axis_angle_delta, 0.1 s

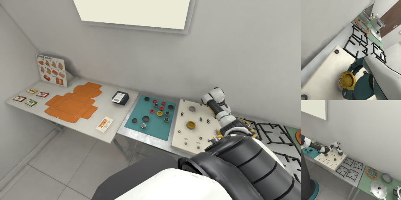R 219 -720 84, -3 2 -100, -72 -69 0, 43, tips 15 18 124, 24 76 125, 6 74 125, -10 43 56, -22 42 51. Base. Head -26 49. Camera 60 -41 760, 59 -28 -75, -44 -90 0

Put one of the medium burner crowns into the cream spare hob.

position: 0.0 0.0 0.1; rotation: 0.07 -0.96 0.27 0.1; gripper: 2.8; thumb: 0.1 0.6 -0.1; index: 0.0 -0.3 -0.1; middle: 0.0 -0.3 -0.1; ring: 0.0 0.0 0.0; little: 0.0 0.0 0.0
base: 0.0 0.0 0.0
